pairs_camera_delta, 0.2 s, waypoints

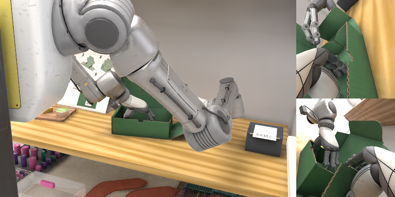R 115 77 1286, -53 61 59, -62 -75 22, 104, tips 8 -16 131, 25 113 135, 6 112 135, -11 113 131. L -41 114 1311, -5 83 55, -98 8 -20, 68, tips 12 -9 134, 24 -94 135, 7 -92 135, -11 -93 132. Base. Camera 540, 3 -95 -31

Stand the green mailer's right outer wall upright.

R: position x=-21 y=-34 z=-12 rotation rx=+4.2 ry=-5.3 rz=+5.3 grip=-10 thumb thumb_x=+1 thumb_y=+9 thumb_z=+3 index index_x=+0 index_y=+0 index_z=+0 middle middle_x=+0 middle_y=+0 middle_z=+0 ring ring_x=+0 ring_y=+0 ring_z=+0 | L: position x=-3 y=+13 z=+2 rotation rx=-0.5 ry=-0.7 rz=+0.8 grip=-3 thumb thumb_x=+0 thumb_y=-2 thumb_z=+0 index index_x=+1 index_y=+2 index_z=+1 middle middle_x=+0 middle_y=+0 middle_z=+0 ring ring_x=+0 ring_y=-1 ring_z=+0 | base forward=+0 left=+0 turn_left=+0.0
